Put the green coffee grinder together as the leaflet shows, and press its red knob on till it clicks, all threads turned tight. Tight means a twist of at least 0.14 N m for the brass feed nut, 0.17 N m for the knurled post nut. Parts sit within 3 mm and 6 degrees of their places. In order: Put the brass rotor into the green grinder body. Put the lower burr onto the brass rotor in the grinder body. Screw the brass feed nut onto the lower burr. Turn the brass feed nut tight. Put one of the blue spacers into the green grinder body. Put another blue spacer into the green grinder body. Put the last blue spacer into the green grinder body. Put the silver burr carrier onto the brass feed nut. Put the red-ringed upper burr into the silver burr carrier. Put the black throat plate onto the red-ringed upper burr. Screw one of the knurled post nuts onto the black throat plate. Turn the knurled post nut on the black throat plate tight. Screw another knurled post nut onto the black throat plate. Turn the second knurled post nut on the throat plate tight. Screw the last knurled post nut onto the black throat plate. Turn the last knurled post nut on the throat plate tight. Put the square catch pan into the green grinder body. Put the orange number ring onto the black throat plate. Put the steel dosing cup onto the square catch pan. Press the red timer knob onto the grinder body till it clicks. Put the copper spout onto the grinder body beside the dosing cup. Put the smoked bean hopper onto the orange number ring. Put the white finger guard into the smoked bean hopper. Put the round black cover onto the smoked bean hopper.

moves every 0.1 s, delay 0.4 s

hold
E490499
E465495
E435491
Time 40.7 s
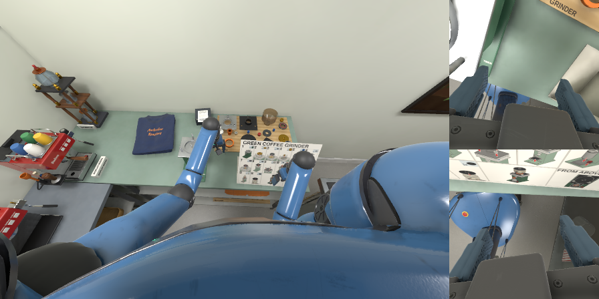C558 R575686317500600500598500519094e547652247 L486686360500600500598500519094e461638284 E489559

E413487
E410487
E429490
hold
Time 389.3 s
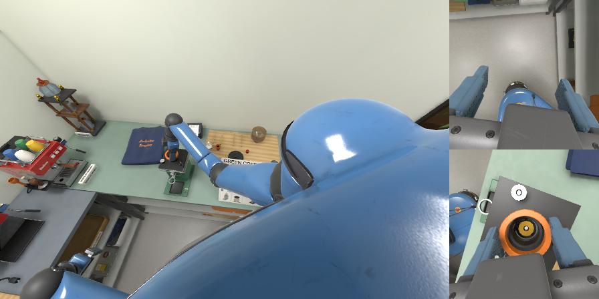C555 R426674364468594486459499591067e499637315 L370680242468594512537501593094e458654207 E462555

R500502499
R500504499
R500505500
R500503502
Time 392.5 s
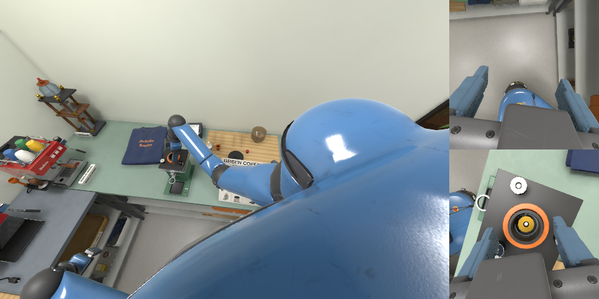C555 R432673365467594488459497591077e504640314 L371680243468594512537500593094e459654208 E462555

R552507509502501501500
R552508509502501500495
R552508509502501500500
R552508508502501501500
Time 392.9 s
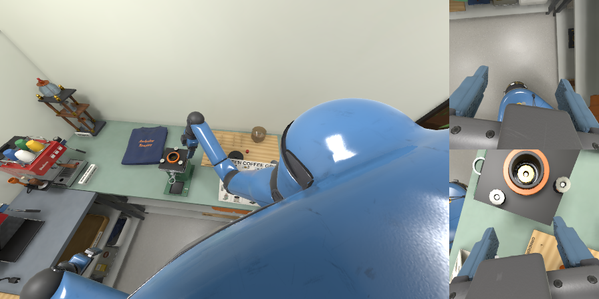C555 R454673370465593492460493591077e516646310 L370680243468594512537501593094e458654207 E462555

R552509508501501501500
R552510507501501501500
R552511506501501501500
R552511506
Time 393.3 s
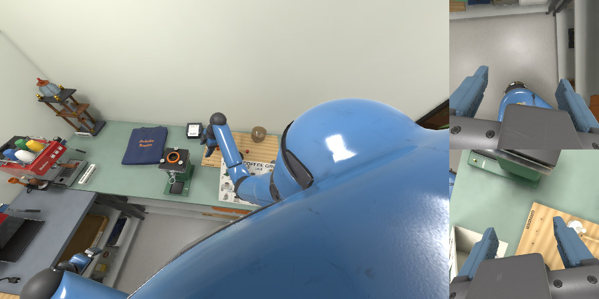C555 R478676374464593496462489592077e526649305 L370680243468594512537500593094e458654208 E462555

R551512504500501500500
R551513503500502501500
R552513502500502501500
R552513501499502501500
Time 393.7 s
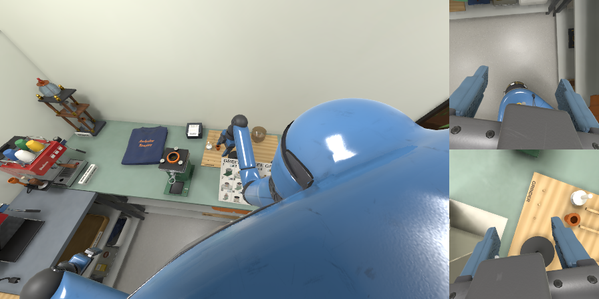C555 R501680377461592498463487592072e533650303 L370680243468594512537500593094e458654207 E462555

R551513500499501501500
R551514500499501501500
R551514499498501501500
R551514498497501502500
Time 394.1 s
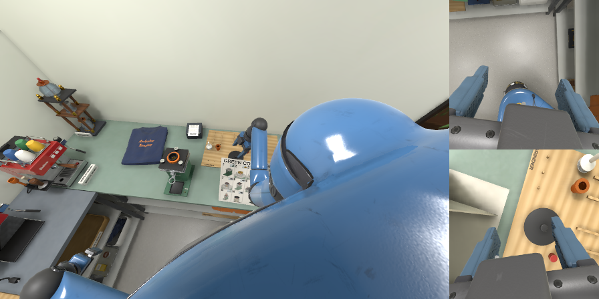C555 R524686378459591498466486593072e539650302 L370680243468594512537500593094e458654208 E462555

R552514497496501502500
R551514496495501501500
R550514496494501501500
R549517496494501501500
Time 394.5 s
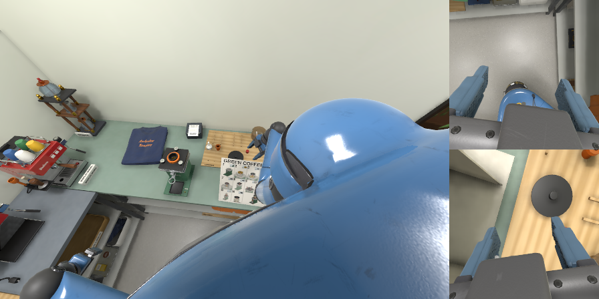C555 R547692378456590497468488594072e547649306 L370680243468594512537500593094e458654208 E462555

R545523497495501501500
R537525498496501500500
R522520498497500500500
R508514499
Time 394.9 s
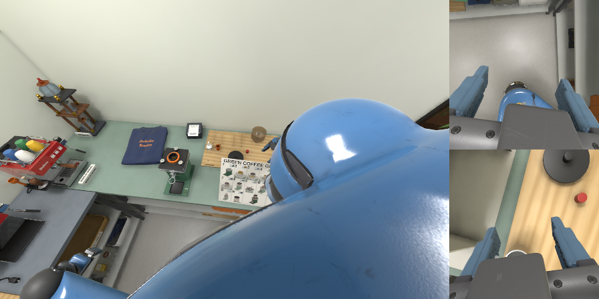C555 R569699377453588490470494595072e558643315 L370680243468594512537500593094e458654208 E462555

R502508500
R500503500
hold
hold
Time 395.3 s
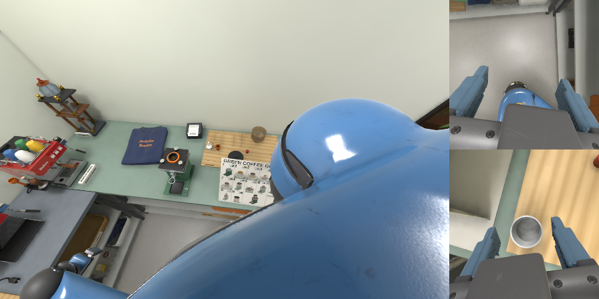C555 R582709375451586485470499595072e567636322 L370680242468594512537501593094e458654207 E462555

hold
R500509501500501500500
R500517502
R500521501
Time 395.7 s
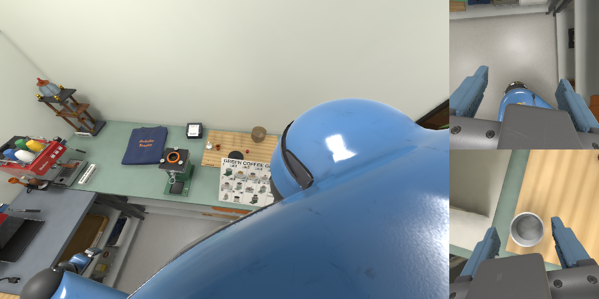C555 R583710376452586485470499595072e567636322 L371680243468594512537501593094e459654208 E462555

R500522501
R501517500
R501511500500500499500
hold
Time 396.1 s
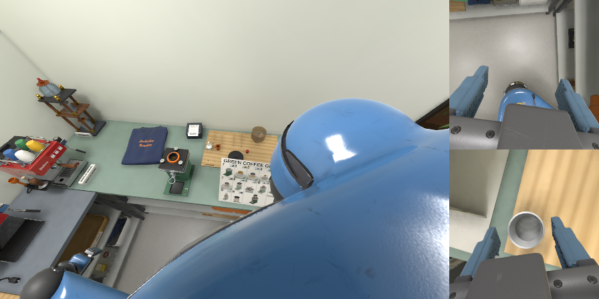C555 R583715376452586486471499596072e569633325 L370680243468594512537501593094e458654208 E462555

hold
hold
R499500500500500500474
R500500500
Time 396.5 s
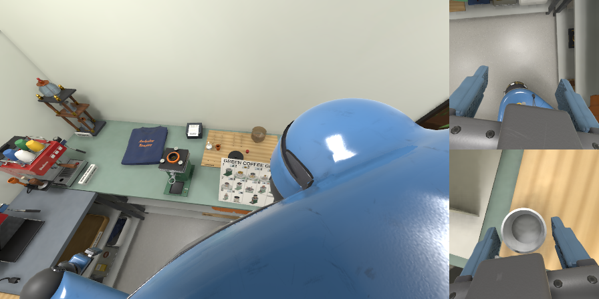C555 R583722376452587485471500596072e572627330 L370680242468594512537501593094e458654207 E462555

hold
hold
hold
hold
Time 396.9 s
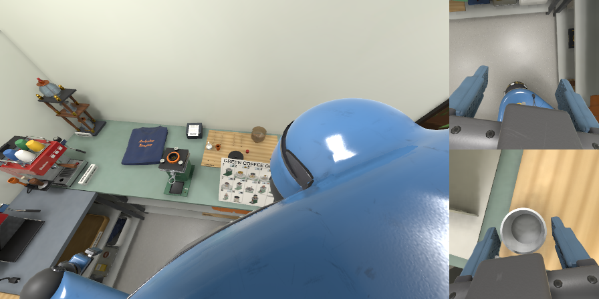C555 R583722376452587486471500596072e573627330 L370680243468594512537501593094e458654208 E462555

R499498500
R498490500498500499500
R494481502495499497500
R479475506494499494500
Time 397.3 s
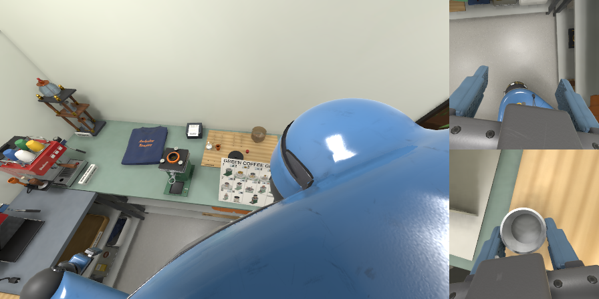C555 R583722376452587486471500596055e573627330 L370680243468594512537501593094e458654207 E462555

R464472510493500492500
R455475512494500492500
R451479513497500493500
R450483511498501494500
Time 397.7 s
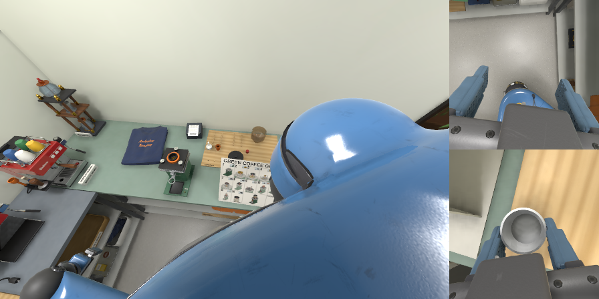C555 R581717377456588481470505595055e565634326 L370680243468594512537501593094e458654207 E462555

R450485509499502494500
R450486507501502494500
R449487505501502494500
R448488503502503494500
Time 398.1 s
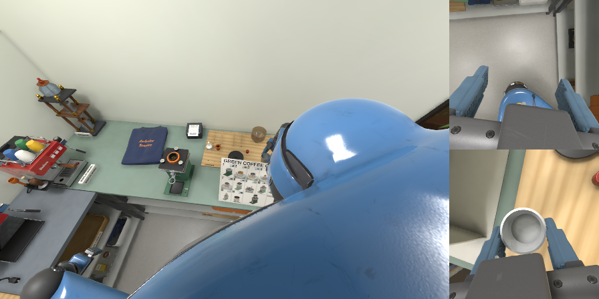C555 R561706382467591475472515595055e551641322 L371680242468594512537501593094e459654207 E462555

R447489500503503494500
R447491497503503494500
R448491496503504494500
R449492493503505494500
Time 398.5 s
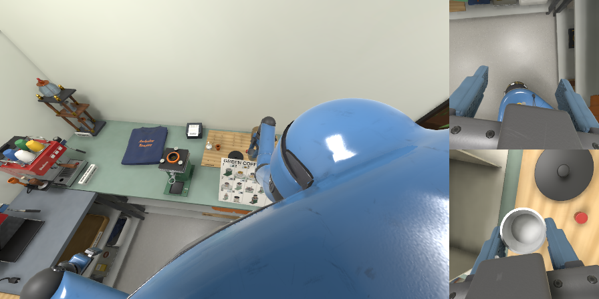C555 R538700385476594477477517596055e540644319 L370680243468594512537501593094e458654207 E462555

R449492490504505494500
R450494486505505495500
R450495483505506495500
R451496480505507495500
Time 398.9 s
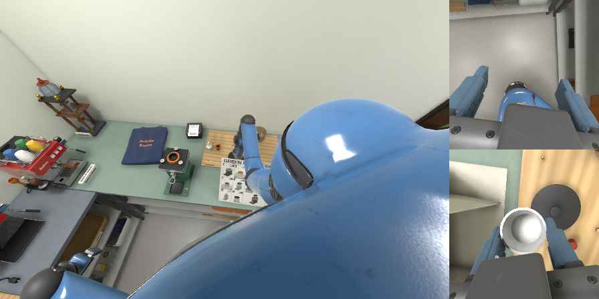C555 R515696384485597483484514598055e531646314 L370680243468594512537501593094e458654207 E462555

R452497477505508496500
R454500473505509497500
R457502470505509497500
R459504467506510498500
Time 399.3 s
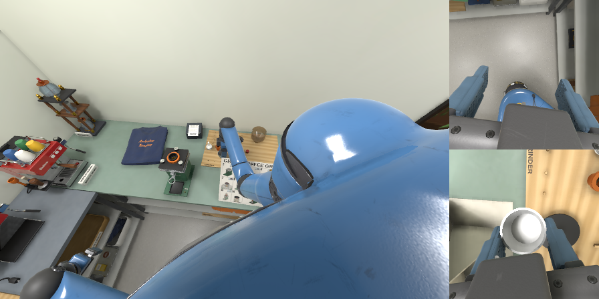C555 R492694377493599492494508600055e523648307 L370680243468594512537501593094e458654207 E462555

R461507464507511500500
R463509463507512501500
R465512463506514502500
R466515463506515503500
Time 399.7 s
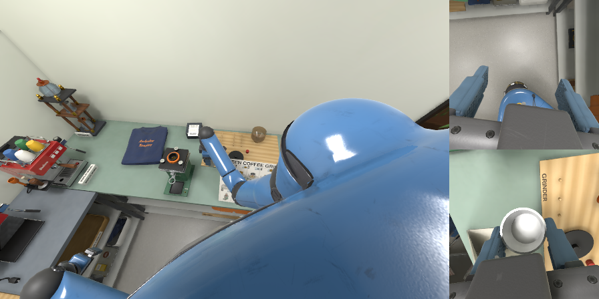C555 R472694364498600501508499600055e519650299 L370680242468594512537501593094e458654207 E462555

R468516465506516505500
R471517470506516506500
R474517476506516507500
R477515482505517508500
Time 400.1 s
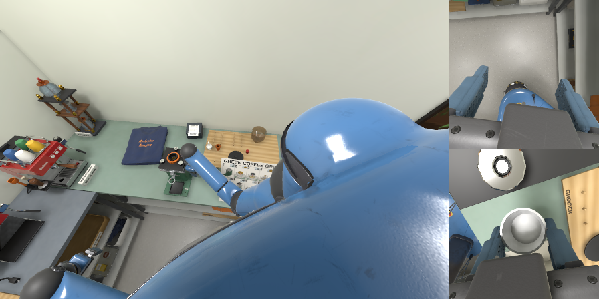C555 R455699348498599512528489595055e518651290 L370680243468594512537501593094e458654208 E462555

R479512486504517509500
R480509491504516510500
R481506496504515510500
R482504499504515510500
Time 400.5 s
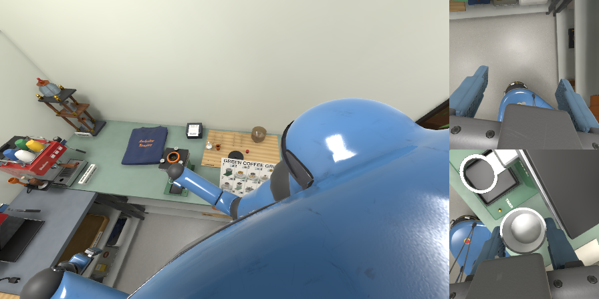C555 R443707335494597523552483584055e518652286 L370680243468594512537501593094e458654208 E462555

R482503503504515511500
R482505509505513512500
R483507513505511512500
R488507513503508509500
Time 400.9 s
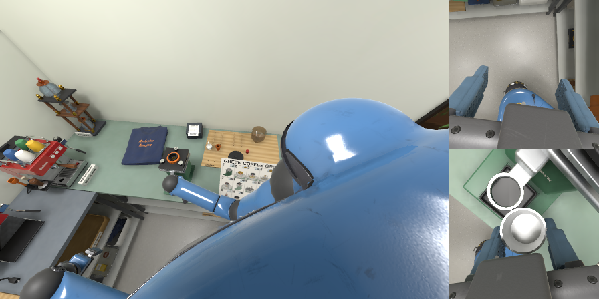C555 R434711332487594532573488568055e516652285 L370680243468594512537501593094e458654207 E462555

R493505510502505505500
R497503506502502503500
R498501503501501502500
hold
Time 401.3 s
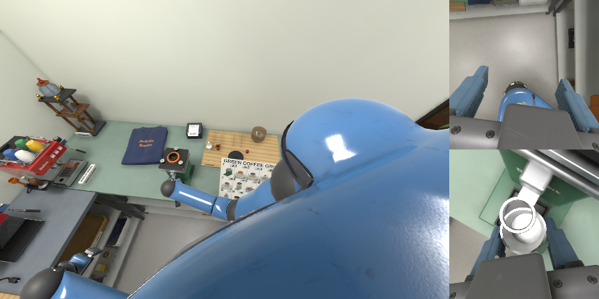C555 R426714336478588541585497552055e514651285 L370680243468594512537501593094e458654208 E462555

hold
R500500500
hold
hold
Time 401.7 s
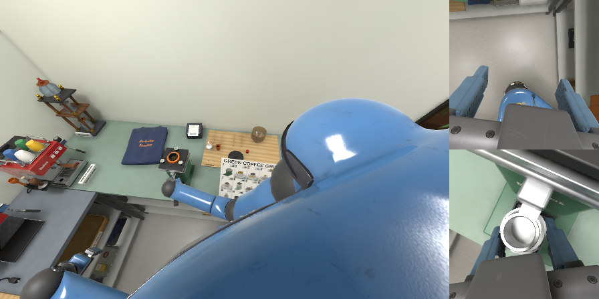C555 R425715338476587544587500549055e513651286 L370680243468594512537501593094e458654207 E462555

hold
hold
R500501500
R500503500
R501504500
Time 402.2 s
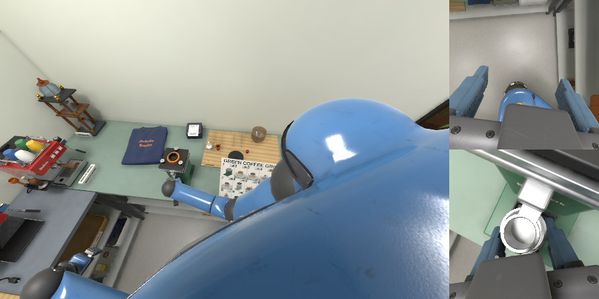C555 R425715339476587543587500549055e513651286 L370680243468594512537501593094e458654207 E462555

R501504500
R501504499
R500504499
R500504500
R500504500
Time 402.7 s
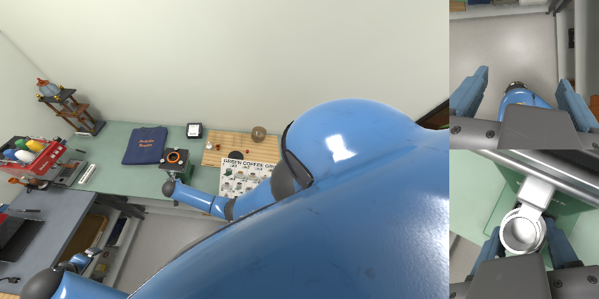C555 R425717339476587544587500549055e513651286 L370680243468594512537501593094e458654207 E462555

R500504500
hold
R500500500
hold
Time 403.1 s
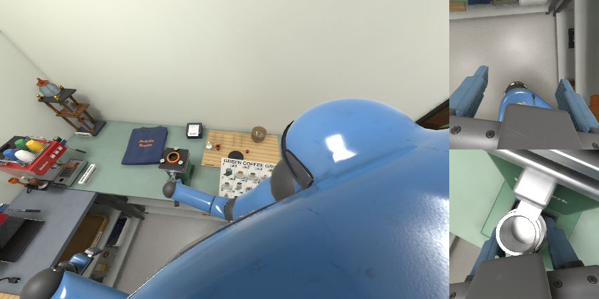C555 R425719339476587544587500549055e512651286 L370680243468594512537501593094e458654207 E462555

hold
R500500500500500500510
hold
hold
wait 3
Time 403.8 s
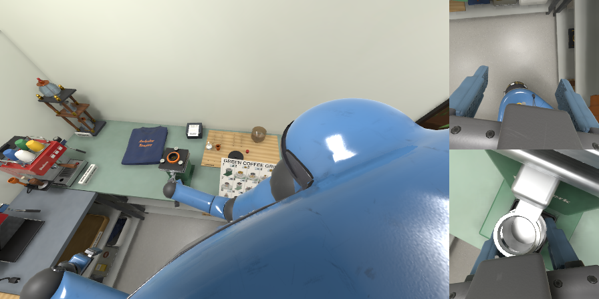C555 R425720339476587543587500549055e512651286 L370680243468594512537501593094e458654208 E462555

R503497496
R506493489
R510489484499500499500
R514486482496498497500
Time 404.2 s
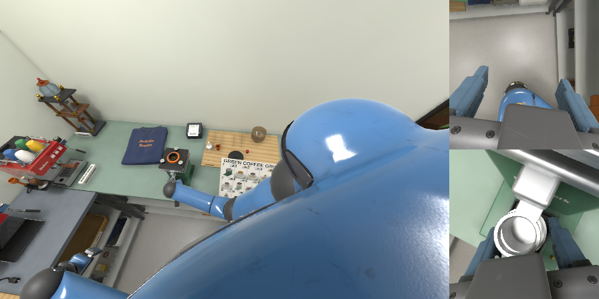C555 R425720339476587543587500549065e512651286 L370680243468594512537501593094e458654207 E462555

R521482489493497495500
R531479502490495494500
R538477514489494493500
R540478521490495494500
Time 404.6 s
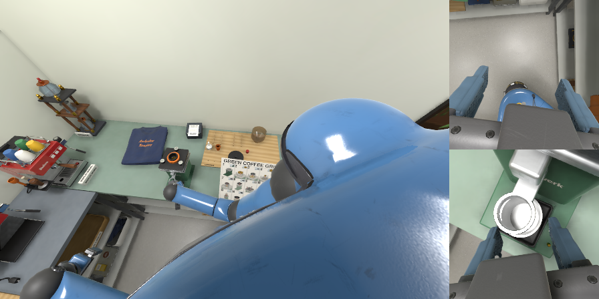C555 R429715332477588541587500550065e518652283 L370680243468594512537501593094e458654208 E462555

R539479526491495495500
R539480528492495495500
R539482529492495495473
R539484529493495496500
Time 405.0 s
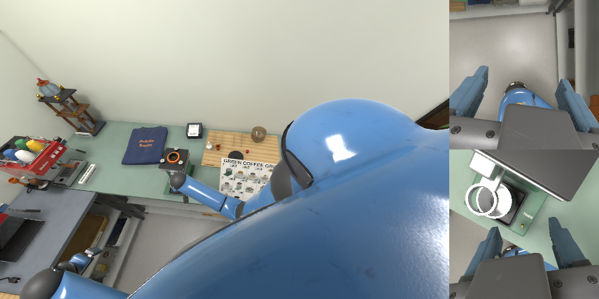C555 R444705337482595525583500556065e524653283 L370680243468594512537500593094e458654208 E462555

R539486531494495497500
R540488532494495497500
R540490532494495498500
R540493532495495499500
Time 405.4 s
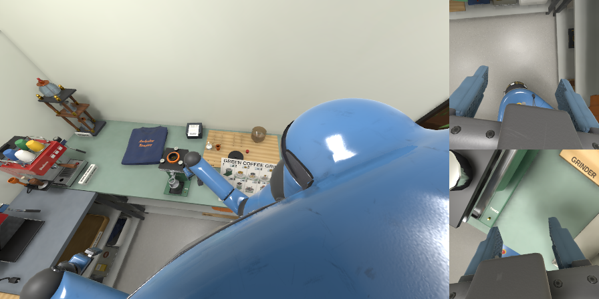C555 R461697349487598512578503563065e526653287 L370680243468594512537500593094e458654208 E462555

R540496532496494499500
R540499532497493500500
R540503531497493501500
R540506531498493502500
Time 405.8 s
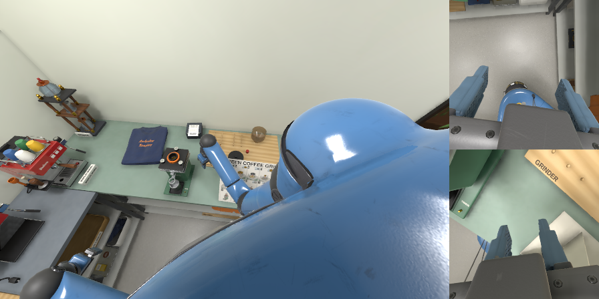C555 R479693363488599502572507569038e525652295 L370680243468594512537500593094e458654207 E462555

R540508532499493502500
R539510531500493503500
R539512530501493504500
R539513529502492504500
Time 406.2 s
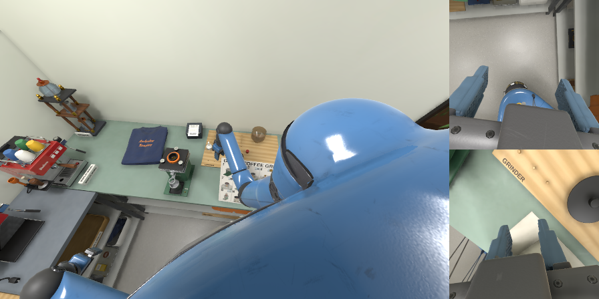C555 R497694377486599496564512576038e527650304 L370680243468594512537500593094e458654208 E462555

R538515529503492504500
R538517528504492504500
R538519527505492504500
R538521526507492504500
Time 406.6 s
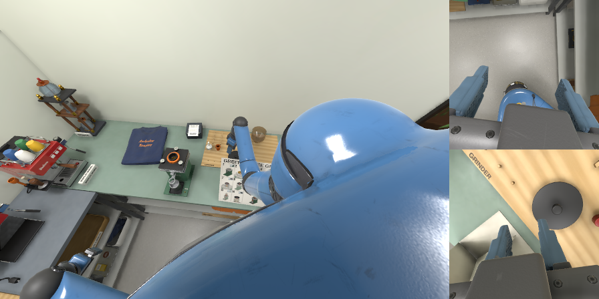C555 R514699391480598494554516583038e532646315 L370680243468594512537500593094e458654207 E462555

R536525523509492504500
R532529520511492505500
R523527514510493504500
R512520507507496502500
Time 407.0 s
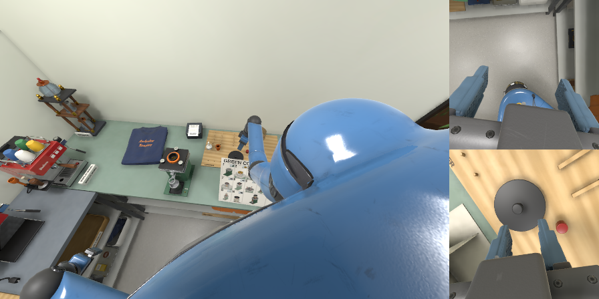C555 R531708403474597498542513590038e539640325 L370680242468594512537500593094e458654207 E462555

R504513502505498501500
R501506501503499500500
R500502500
hold
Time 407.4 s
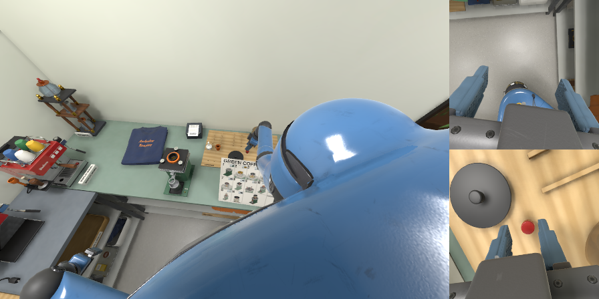C555 R541719409467594508532503595038e546635331 L370680242468594512537501593094e458654207 E462555

hold
hold
R500507499
R499514498
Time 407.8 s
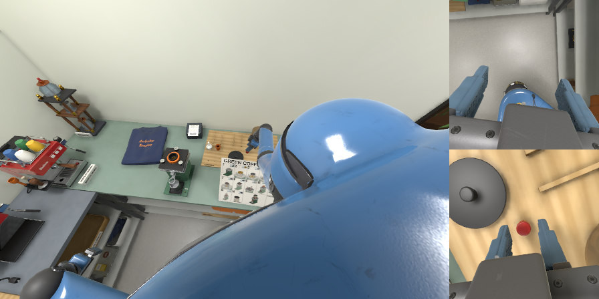C555 R542721410467594510531501595038e546635332 L370680243468594512537501593094e458654208 E462555

R499516499501500500500
R500516499
R500512499
R500508499
hold
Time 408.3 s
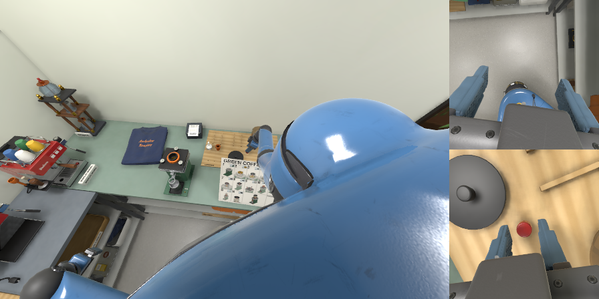C555 R541725409467594510531501595038e547633334 L370680243468594512537501593094e458654208 E462555

hold
hold
R500500499500500500472
hold
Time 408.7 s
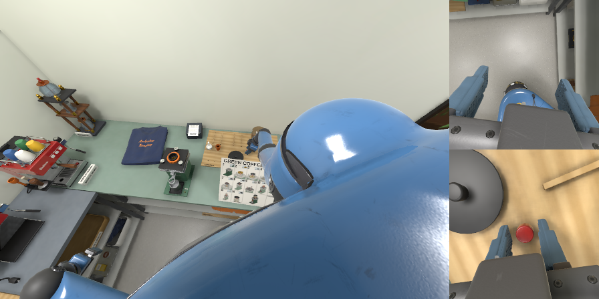C555 R541730409467594511531500595038e547630338 L370680242468594512537501593094e458654207 E462555

R500500500
hold
hold
hold
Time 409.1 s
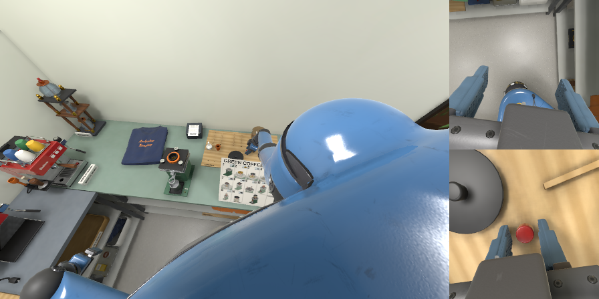C555 R541730409467594511531500595031e547630338 L370680243468594512537501593094e458654208 E462555

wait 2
R500493500498502499500
R499486500496504499500
R495483497492507499500
R491482494488510499500
R484481490486512498500
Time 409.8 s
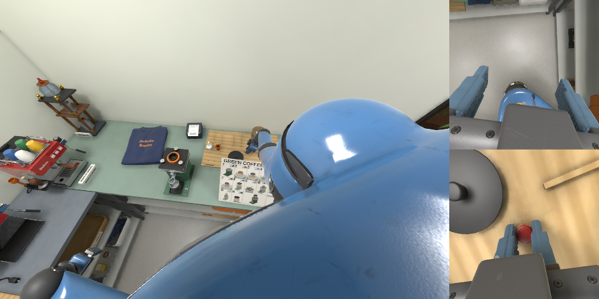C555 R541730409467594510532500595022e547631337 L370680243468594512537501593094e458654207 E462555

R479481487486513498500
R472481484487513497500
R468480482487513497500
R464480479488512497500
